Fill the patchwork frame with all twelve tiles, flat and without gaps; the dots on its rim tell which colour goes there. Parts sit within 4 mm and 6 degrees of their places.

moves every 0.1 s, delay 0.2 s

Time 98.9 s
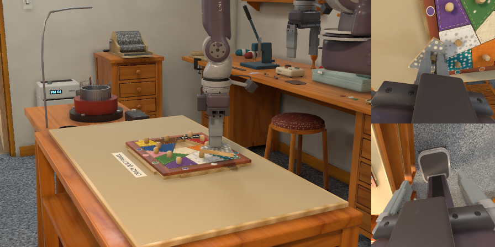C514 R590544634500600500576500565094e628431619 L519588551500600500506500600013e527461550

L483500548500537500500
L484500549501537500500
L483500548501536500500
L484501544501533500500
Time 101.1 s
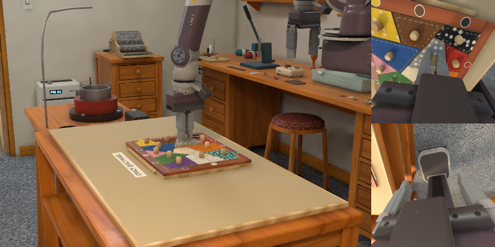C514 R590544634500600500576500565094e629431619 L503597591500600500589500545013e527476578

L501502500
L501500500
hold
hold
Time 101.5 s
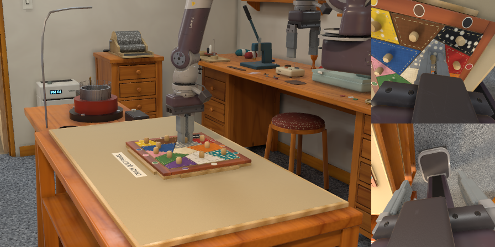C514 R590544634500600500576500565094e629431619 L503599591500600500589500545013e527477578

L501499500500500501515
hold
hold
hold
L502494500
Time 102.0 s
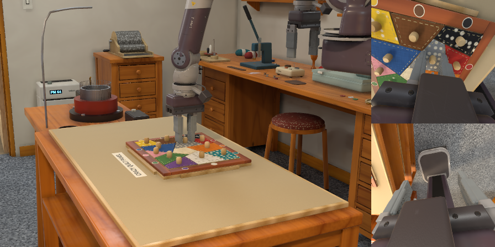C514 R590545634500600500576500565094e629431619 L503599591500600500589500545028e527477578

L502486500
L502474499
L501461499
L502451497500500500540
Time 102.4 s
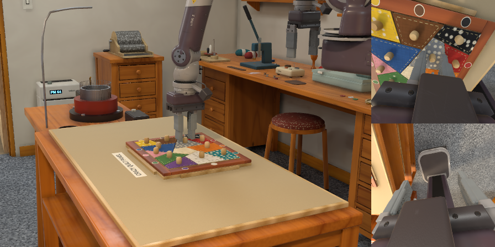C514 R590545634500600500576500565094e629431619 L503595591499600500589500545028e529472578

L502447493500500499540
L504447486500500499540
L506451476499500500531
L507462467
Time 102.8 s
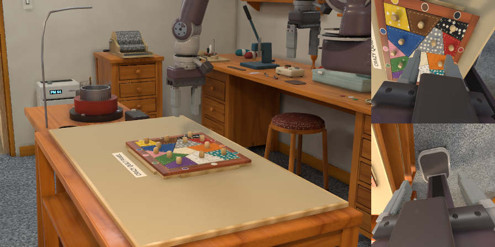C514 R590545634500600500576500565094e628431619 L504571588499600501590500545069e535453572

L508476460500500499500
L509488461
L508495466
L506498474
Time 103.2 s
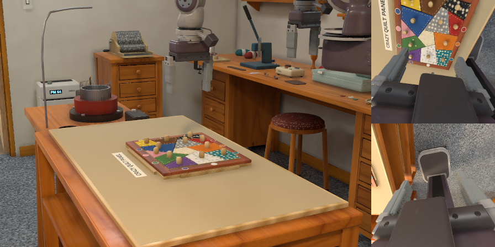C514 R590544634500600500576500565094e628431619 L506560574499600501590500545094e540442561

L504499482
L504499490
L503499496
hold
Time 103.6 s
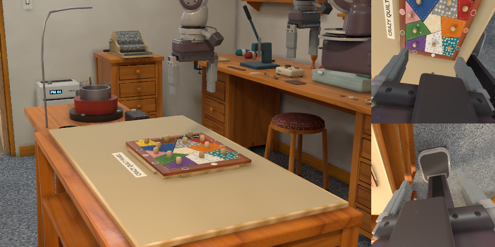C514 R590544634500600500576500565094e628431619 L508560564500600501590500545094e540441556

hold
hold
hold
hold
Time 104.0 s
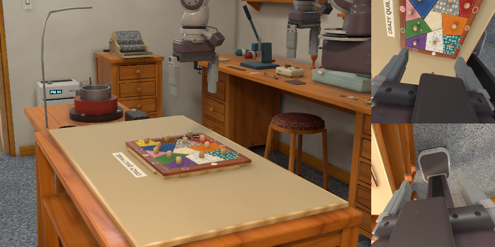C514 R590544634500600500576500565094e628431619 L508560564500600500590500545094e540441556

hold
hold
hold
hold
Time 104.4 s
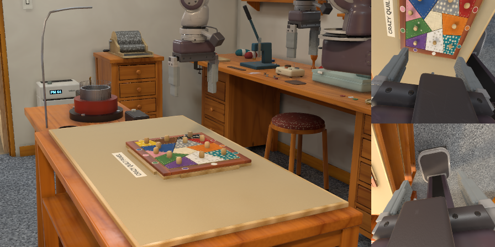C514 R590544634500600500576500565094e628431619 L508560564500600500590500545094e540441556

hold
hold
hold
hold
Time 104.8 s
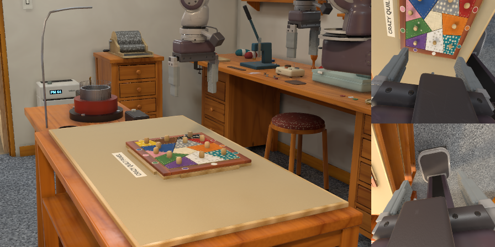C514 R590544634500600500576500565094e628431619 L508560564500600500590500545094e540441556

done
